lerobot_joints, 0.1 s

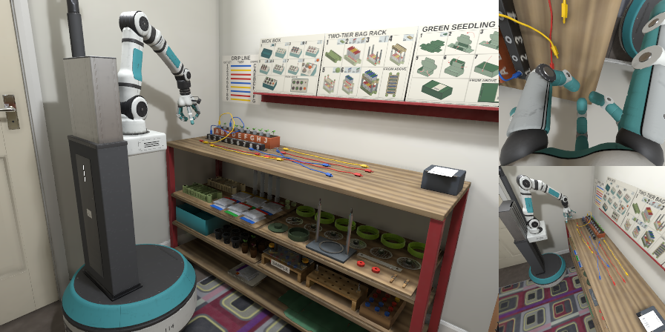R joints -21 4 121 -2 45 -111, 493 169 929, 16 3 -99, -68 73 -9, 23, tips 0 -19 133, 113 -37 129, 12 16 133, -11 16 133, -113 -37 129. Torso joints 563. Base. Camera -622 -1312 1173, 71 65 -27, 68 -74 2
{"j1.pos": -20.8, "j2.pos": 3.9, "j3.pos": 121.3, "j4.pos": -1.6, "j5.pos": 45.1, "j6.pos": -111.3, "grip.pos": 15, "thumb_x.pos": 0.0, "thumb_y.pos": -19.0, "thumb_z.pos": 132.5, "index_x.pos": 113.0, "index_y.pos": -37.2, "index_z.pos": 128.9, "middle_x.pos": 11.5, "middle_y.pos": 15.9, "middle_z.pos": 132.6, "ring_x.pos": -11.5, "ring_y.pos": 16.1, "ring_z.pos": 132.9, "little_x.pos": -112.9, "little_y.pos": -36.8, "little_z.pos": 129.0, "t1.pos": 562.9, "forward.pos": 0.0, "left.pos": 0.0, "turn_left.pos": 0.0}

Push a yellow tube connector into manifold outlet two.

{"j1.pos": -15.0, "j2.pos": 8.2, "j3.pos": 118.4, "j4.pos": 10.6, "j5.pos": 53.4, "j6.pos": -118.9, "grip.pos": 9, "thumb_x.pos": 0.0, "thumb_y.pos": -15.0, "thumb_z.pos": 132.5, "index_x.pos": 113.0, "index_y.pos": -37.2, "index_z.pos": 129.0, "middle_x.pos": 8.5, "middle_y.pos": 12.0, "middle_z.pos": 132.6, "ring_x.pos": -8.5, "ring_y.pos": 12.1, "ring_z.pos": 132.9, "little_x.pos": -112.6, "little_y.pos": -36.8, "little_z.pos": 129.2, "t1.pos": 562.9, "forward.pos": 0.0, "left.pos": -0.1, "turn_left.pos": 0.0}
